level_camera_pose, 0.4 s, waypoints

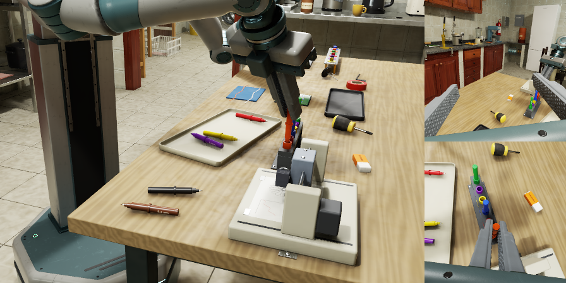R 149 233 718, 37 83 41, 74 0 -67, 10. L 290 51 1196, 25 7 -97, -95 -19 -26, 128. Camera 348, 1 38 92, 100 -3 0
R537558429537583541574500433010 L572513549525507403405481474128

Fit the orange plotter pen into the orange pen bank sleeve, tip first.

R537560430538583542574500433000
